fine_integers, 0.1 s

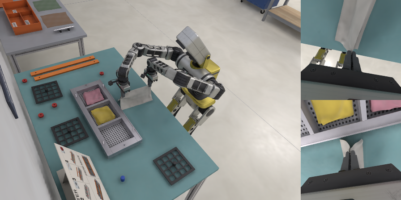R 539 -143 100, 0 1 -100, 1 -100 -1, 3. L 317 -148 100, 0 0 -100, 1 -100 0, 3. Base. Camera 1074 847 1267, -42 -54 -73, -84 53 9
53926,-14326,10012,-31364,-98,61,334,31659,-14833,10017,-31411,-126,33,259,0,0,0

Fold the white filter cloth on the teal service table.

53901,-14613,11876,-31367,-85,66,504,31568,-15025,11828,-31408,-115,37,242,9,0,0
